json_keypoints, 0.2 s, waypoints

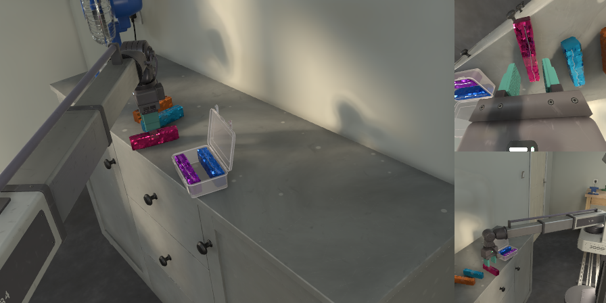R 633 618 70, 0 0 -100, 32 95 0, 42. Base. Camera 170 -412 644, 47 70 -53, 79 -61 -10
{"arm": {"points": [632.7, 617.8, 190.5, 623.1, 589.1, 70.3, 642.8, 647.7, 70.6]}, "base": [0.0, 0.0, 0.000]}

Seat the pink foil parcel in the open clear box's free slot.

{"arm": {"points": [632.6, 617.6, 174.0, 623.0, 588.9, 53.8, 642.8, 647.5, 54.2]}, "base": [0.0, -0.2, 0.000]}
